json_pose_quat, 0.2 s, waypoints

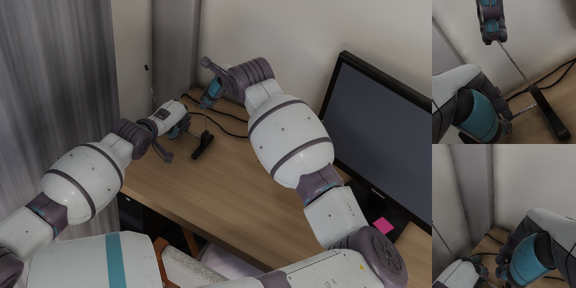R 801 -483 177, 24 41 -88, 84 -54 -2, 0, tips 21 46 153, 30 65 155, 6 66 154. L 848 -429 38, 39 -36 -85, -63 56 -53, 1, tips 22 -46 153, 30 -67 155, 6 -68 154. Camera -83 -207 944, 67 -24 -71, -25 -96 9
{"right": {"position": [0.801, -0.483, 0.177], "rotation": [0.125, -0.851, -0.465, -0.209], "gripper": 0.000, "thumb": [0.021, 0.046, 0.153], "index": [0.030, 0.065, 0.155], "middle": [0.006, 0.066, 0.154]}, "left": {"position": [0.848, -0.429, 0.038], "rotation": [0.111, -0.392, 0.877, -0.253], "gripper": 0.001, "thumb": [0.022, -0.046, 0.153], "index": [0.030, -0.067, 0.155], "middle": [0.006, -0.068, 0.154]}}

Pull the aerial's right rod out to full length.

{"right": {"position": [0.801, -0.483, 0.188], "rotation": [0.123, -0.853, -0.461, -0.210], "thumb": [0.022, 0.059, 0.150], "index": [0.029, 0.056, 0.152], "middle": [0.006, 0.065, 0.152]}, "left": {"position": [0.848, -0.428, 0.038], "gripper": 0.000, "thumb": [0.023, -0.060, 0.149], "index": [0.030, -0.057, 0.151], "middle": [0.006, -0.065, 0.152]}}
